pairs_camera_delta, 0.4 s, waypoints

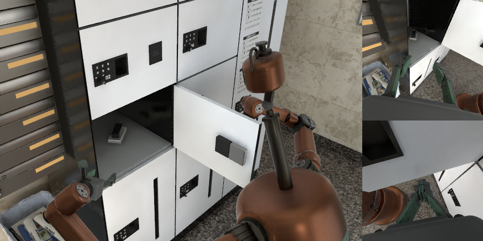R 193 151 1685, -57 82 7, -66 -51 56, 0. L -294 205 1337, 12 -11 99, 98 19 -9, 70. Camera 1896, 2 -84 -54

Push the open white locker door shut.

R: position x=-2 y=+1 z=-2 rotation rx=+0.0 ry=-0.1 rz=+0.1 | L: position x=-4 y=+5 z=-10 rotation rx=-0.3 ry=+0.2 rz=+0.0
